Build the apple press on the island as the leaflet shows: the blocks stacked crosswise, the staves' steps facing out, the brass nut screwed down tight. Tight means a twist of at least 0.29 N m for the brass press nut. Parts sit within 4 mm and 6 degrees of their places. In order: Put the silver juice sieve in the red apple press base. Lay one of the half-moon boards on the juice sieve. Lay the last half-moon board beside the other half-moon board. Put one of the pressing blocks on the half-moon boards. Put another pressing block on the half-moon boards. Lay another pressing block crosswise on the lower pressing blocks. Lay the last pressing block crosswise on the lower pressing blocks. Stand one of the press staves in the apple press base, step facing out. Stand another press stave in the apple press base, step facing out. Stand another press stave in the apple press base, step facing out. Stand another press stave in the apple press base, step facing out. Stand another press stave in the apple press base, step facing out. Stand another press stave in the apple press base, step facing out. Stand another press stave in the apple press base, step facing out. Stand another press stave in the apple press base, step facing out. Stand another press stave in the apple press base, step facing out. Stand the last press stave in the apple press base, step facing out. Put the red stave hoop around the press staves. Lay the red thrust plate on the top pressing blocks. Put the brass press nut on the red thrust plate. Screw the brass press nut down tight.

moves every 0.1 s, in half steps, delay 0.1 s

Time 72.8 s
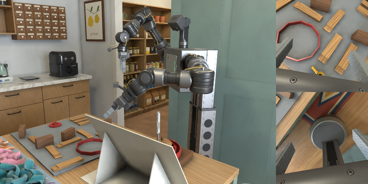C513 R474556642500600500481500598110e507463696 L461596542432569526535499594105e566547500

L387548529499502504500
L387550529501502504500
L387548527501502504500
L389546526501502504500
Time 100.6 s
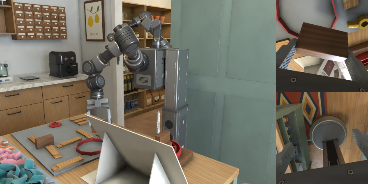C513 R448556735500600500556500583110e510463748 L457608532515594469596494526087e487504538

L611492465490462492500
L611492465488462492500e566470515
L611494463488462492500e557462521
L613494463487462495500e549452529
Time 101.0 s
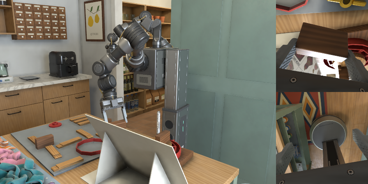C513 R448556735500600500556501583110e510463748 L477606527526591467587493548087e495501539

L613492463484464493500e533446532
L611492465484464493500e515444534
L604498467485468495500e492444532
L595502467487472495500e479452527
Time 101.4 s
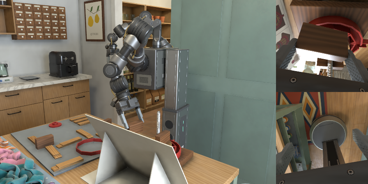C513 R449556735500600500556501583110e510463748 L502605520539586466571496571087e499492544

L581506467489478496500e475466519
L565510471491482498500e476478513
L548514476493488497500e477486509
L533514483496494499500e483492506
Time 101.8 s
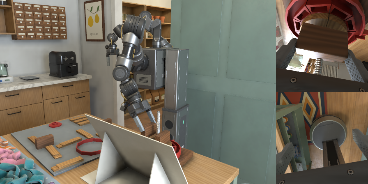C513 R449556735500600500556500583110e510463748 L515606514545582466561500579087e492490545

L520514488e495492505
L511510492e507490507
L503508495e514490507
Le514486509
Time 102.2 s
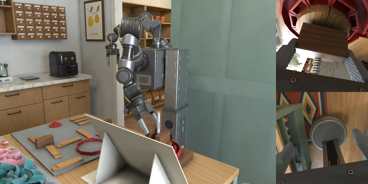C513 R448556735500600500556500583110e510463748 L518608513545582465560501580087e490491544

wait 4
L499502496
hold
hold
hold
L501504496
L501506496500498498500
L503510493
